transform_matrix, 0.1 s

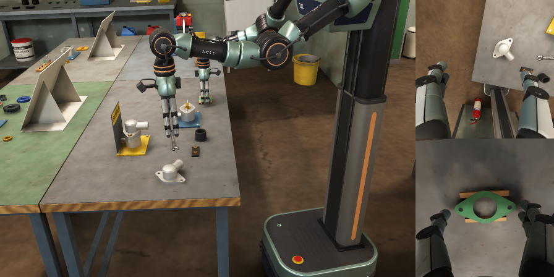R 419 -523 30, 0 0 -100, 18 98 0, 125, tips 0 -72 145, 12 70 146, -12 70 147. L 657 237 258, 0 0 -100, 0 -100 0, 126, tips 0 75 145, 12 -74 147, -12 -74 147. Base. Camera 722 1301 745, -15 -87 -46, -98 18 -4
right matrix: -0.984 0.176 -0.004 0.419 0.176 0.984 0.005 -0.523 0.005 0.004 -1.000 0.030; gripper: 0.125; thumb: 0.000 -0.072 0.145; index: 0.012 0.070 0.146; middle: -0.012 0.070 0.147
left matrix: 1.000 0.000 -0.002 0.657 0.000 -1.000 0.002 0.237 -0.002 -0.002 -1.000 0.258; gripper: 0.126; thumb: 0.000 0.075 0.145; index: 0.012 -0.074 0.147; middle: -0.012 -0.074 0.147
base: 0.000 0.000 0.000

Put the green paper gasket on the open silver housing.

right matrix: -0.985 0.175 -0.002 0.419 0.175 0.985 0.002 -0.523 0.003 0.001 -1.000 0.018
left matrix: 1.000 0.000 -0.002 0.657 0.000 -1.000 0.003 0.237 -0.002 -0.003 -1.000 0.258
